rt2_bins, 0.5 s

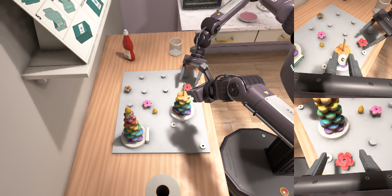R 494 -197 85, 33 63 -70, 89 -46 0, 74. L 507 -3 221, 39 -59 -71, -84 -54 0, 23. Camera 626 551 856, 8 -63 -77, -100 -4 -7

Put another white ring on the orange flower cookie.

0 127 126 126 128 128 128 83 148 92 141 129 129 130 212
